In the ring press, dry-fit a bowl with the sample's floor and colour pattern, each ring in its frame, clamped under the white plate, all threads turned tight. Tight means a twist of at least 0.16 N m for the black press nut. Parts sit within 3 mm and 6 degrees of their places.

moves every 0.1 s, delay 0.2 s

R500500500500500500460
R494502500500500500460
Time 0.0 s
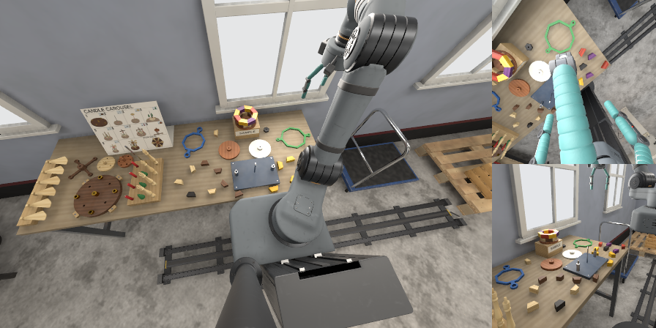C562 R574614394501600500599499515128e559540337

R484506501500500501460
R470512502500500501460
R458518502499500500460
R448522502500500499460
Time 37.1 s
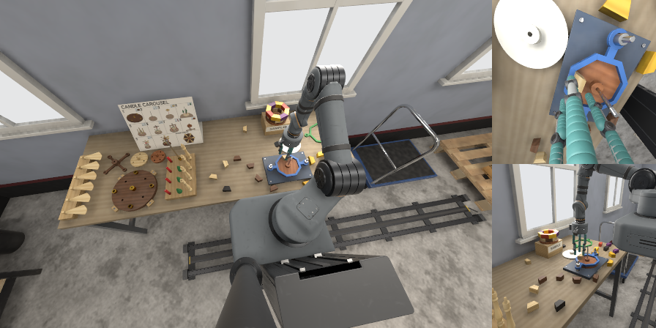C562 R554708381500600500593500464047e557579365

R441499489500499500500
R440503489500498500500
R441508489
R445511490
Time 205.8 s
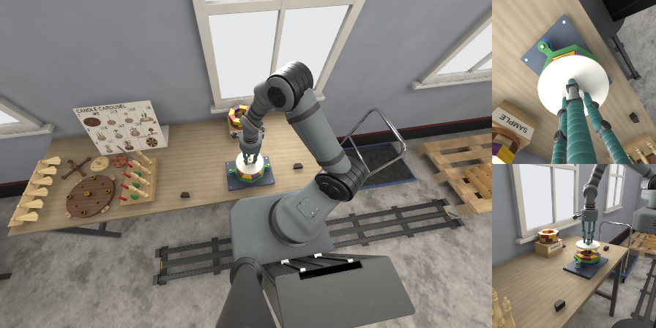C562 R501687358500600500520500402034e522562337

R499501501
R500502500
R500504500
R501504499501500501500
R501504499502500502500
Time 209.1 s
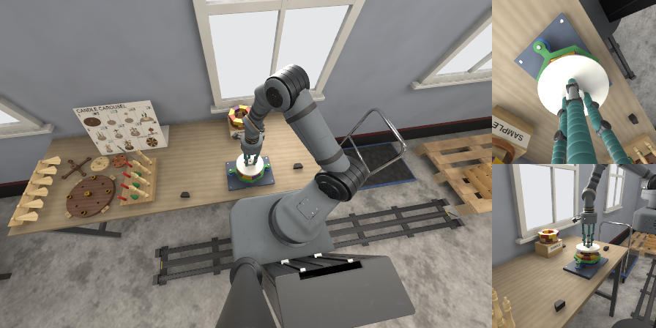C562 R501692358498600495521496402034e522566342

R500505500
R500505500
R501504500
R501504500
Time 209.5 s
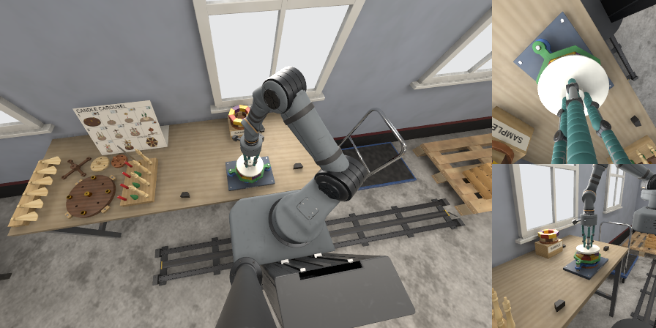C562 R501694358499600496521497402034e521568342

R501505500501500500500
R500505500502500499500
R500505500502500499500
R500505500502500500500
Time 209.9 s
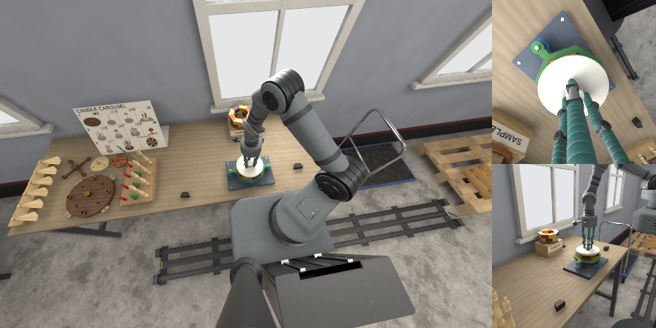C562 R501696358499600498520498402034e520569342

R500505499
R501505500
R501505500500500499500
R501504500
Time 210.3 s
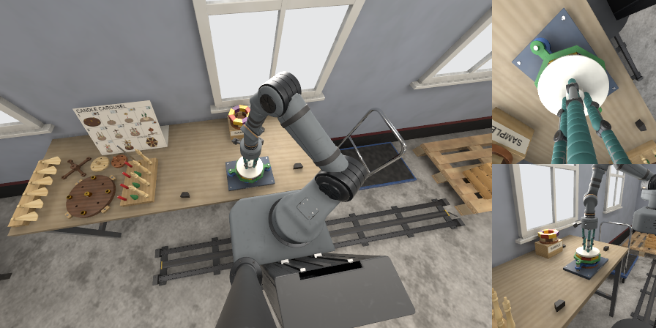C562 R501699358499600500521500402034e518571342

R501503500
hold
hold
R500500500500500500500
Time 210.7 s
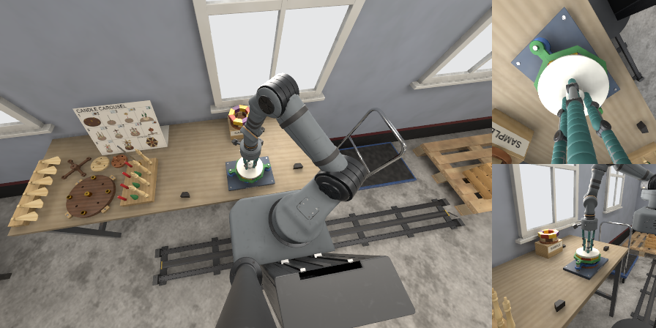C562 R501700358500600500521500402034e517572342

hold
hold
hold
R500499500
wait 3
R500500500500500500511
hold
hold
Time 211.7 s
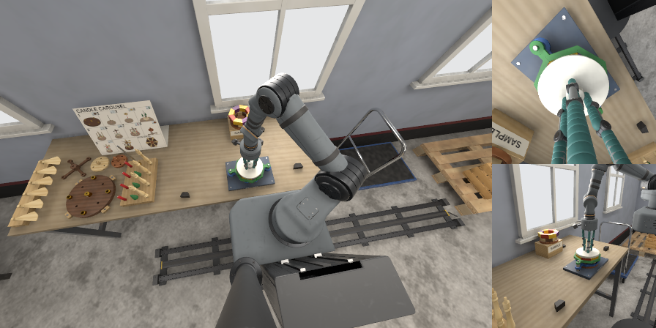C562 R501700358500600500521500402034e517572342

hold
R500498500
R500490500
R500482500
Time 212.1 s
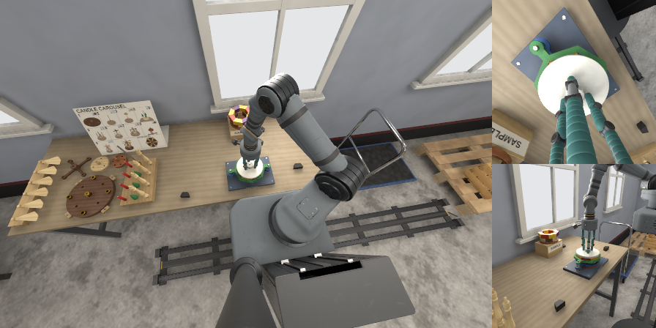C562 R501700358500600500521500402045e517572342

R501475499
R502473500
R507478503499497500500
R513485507499494500509
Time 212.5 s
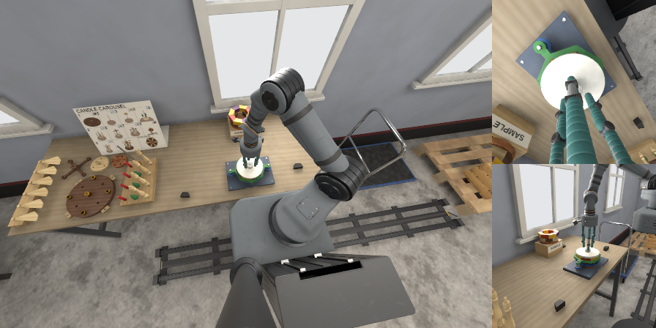C562 R501693358500600501520501402045e520566340

R517490515500490500500
R519493523500486500500
R520497532500480500500
R520500541501474500500
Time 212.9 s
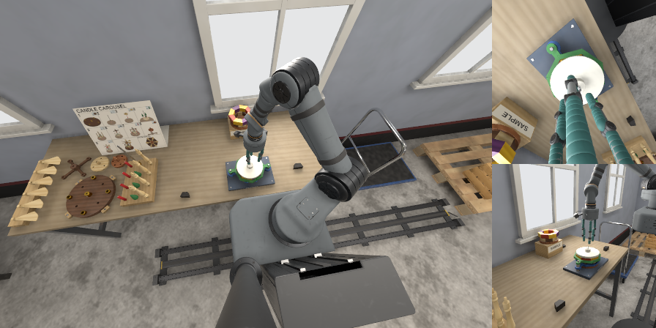C562 R506685361499600500529500404052e526560340

R521503548502467500500
R520505551503462500500
R518508552505459500500
R517510552505458500500
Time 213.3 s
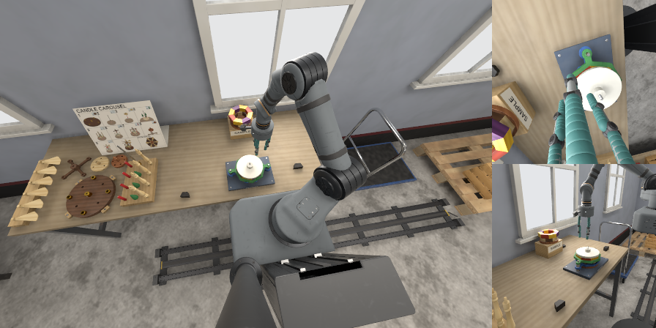C562 R516685378499600501563501422054e533563349

R515512552505457500500
R513515552506457499500
R512517551506458498500
R510519549506460498500
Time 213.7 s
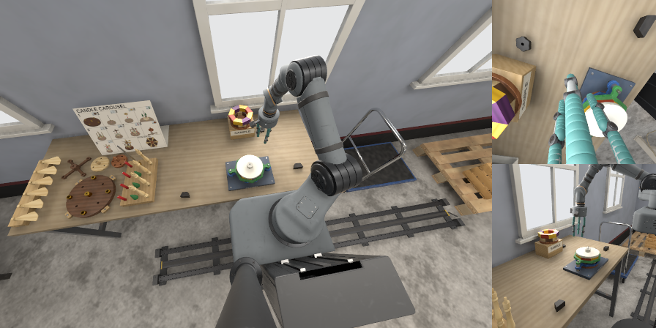C562 R523689401497600505596504474054e539571361

R507521546506464498500
R505523542506468498500
R502523537505473498500
R500524531504478498500
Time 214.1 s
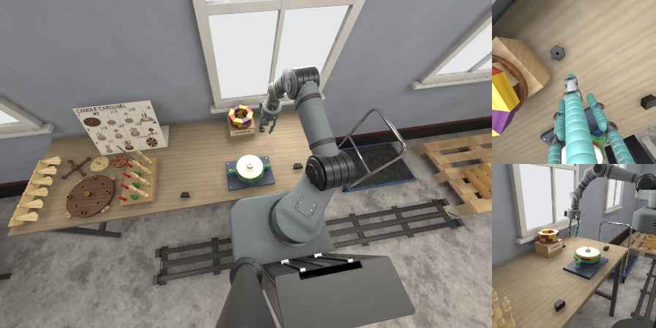C562 R528697422495599510595501533054e542585371

R496525525503482498500
R494525519502486498500
R493522513502491498500
R493518508502495499500
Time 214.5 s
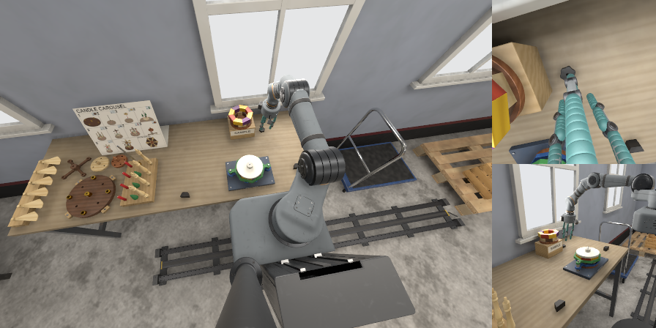C562 R529707435494599512578497563054e541601378

R495510503
hold
hold
R498504504500499500500
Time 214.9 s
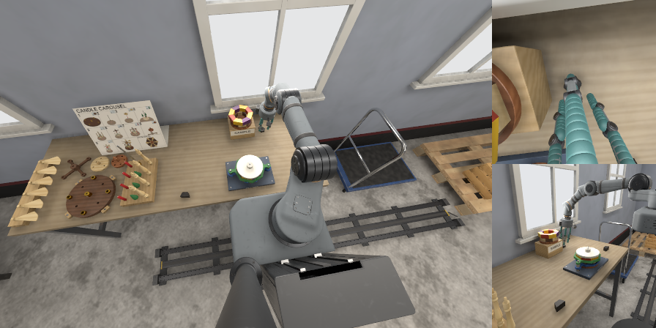C562 R527715439495599513571495570054e538611380

R497509507
R497516505
R499520501500500500489
R500517500
